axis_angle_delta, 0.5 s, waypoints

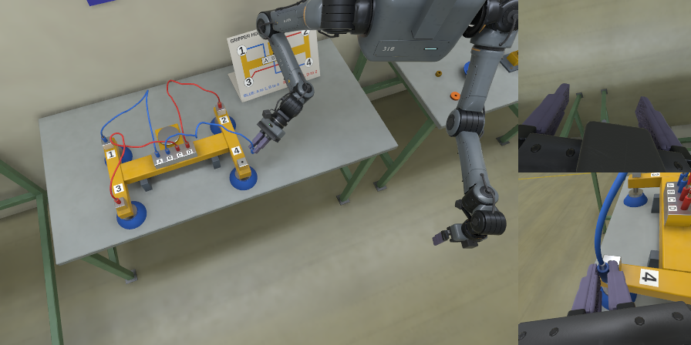R 264 -498 200, 57 -65 -50, -76 -66 0, 15. L 617 178 179, 0 0 -100, 0 -100 0, 94. Base. Camera 911 -497 1335, -43 1 -90, 1 100 1

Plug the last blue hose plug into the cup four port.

right position: 2.5 -3.9 -1.2; rotation: -0.72 -0.69 -0.06 1.4; gripper: 0.0
left position: 0.0 -0.1 0.0
base: 0.0 0.0 0.0
